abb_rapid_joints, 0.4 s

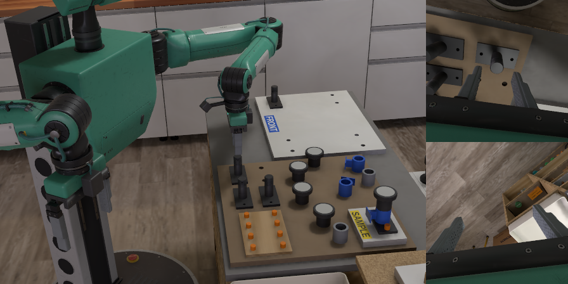R joints 7 110 7 110 114 -96 21, 423 -512 331, 0 0 -100, 0 100 0, 110. L joints 88 52 -91 136 -93 88 -64, 389 187 120, -1 -1 -100, -52 85 0, 48. Torso joints 548. Base. Camera 1037 -1128 942, -42 77 -48, 89 46 -5
T_ROB_R: MoveAbsJ [7.5,110.3,7.0,109.5,114.1,-96.4,20.8], vmax, fine, tool0;
T_ROB_R: g_MoveTo 110.0;
T_ROB_L: MoveAbsJ [87.8,52.5,-91.4,136.4,-92.6,88.4,-64.4], vmax, fine, tool0;
T_ROB_L: g_MoveTo 47.9;
Set_torso [547.9];
Set_base [0.0,0.0,0.0];

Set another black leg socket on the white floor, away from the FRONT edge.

T_ROB_R: MoveAbsJ [7.4,110.4,7.0,109.5,114.2,-96.4,20.8], vmax, fine, tool0;
T_ROB_L: MoveAbsJ [83.8,52.4,-93.8,135.8,-98.4,86.1,-64.6], vmax, fine, tool0;
